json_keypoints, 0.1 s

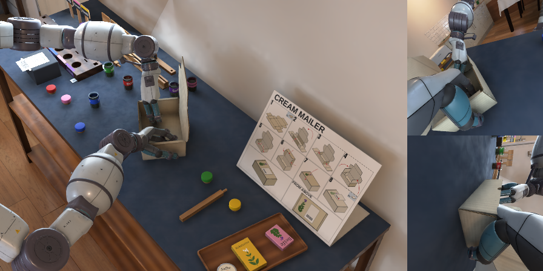R 810 -66 31, 80 -27 -54, 26 96 -9, 33, tips 21 31 153, 30 86 154, 6 83 155. L 803 145 25, 13 -2 -99, 22 97 0, 42, tips 22 -27 153, 30 -90 155, 6 -89 154. Base. Camera 502 -1241 1324, 24 66 -71, 94 -34 0
{"right": {"points": [713.5, -33.9, 95.2, 802.8, -91.3, 33.3, 816.4, -40.4, 28.3], "thumb": [21.3, 31.4, 153.2], "index": [30.3, 86.1, 154.5], "middle": [6.3, 83.2, 154.6]}, "left": {"points": [787.4, 148.1, 143.9, 809.6, 175.5, 25.1, 795.6, 114.8, 24.8], "thumb": [21.7, -26.7, 153.5], "index": [30.1, -89.5, 154.6], "middle": [6.1, -89.3, 154.2]}, "base": [0.0, 0.0, 0.000]}

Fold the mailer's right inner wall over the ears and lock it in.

{"right": {"points": [712.8, -40.9, 92.0, 802.1, -99.2, 31.5, 817.0, -50.7, 28.0], "thumb": [21.5, 30.8, 153.2], "index": [30.3, 86.1, 154.4], "middle": [6.3, 78.2, 154.6]}, "left": {"points": [787.2, 146.5, 130.7, 809.9, 177.9, 12.6, 795.0, 114.9, 10.8], "thumb": [21.8, -26.7, 153.4], "index": [32.3, -95.2, 155.8], "middle": [6.1, -89.4, 154.1]}}
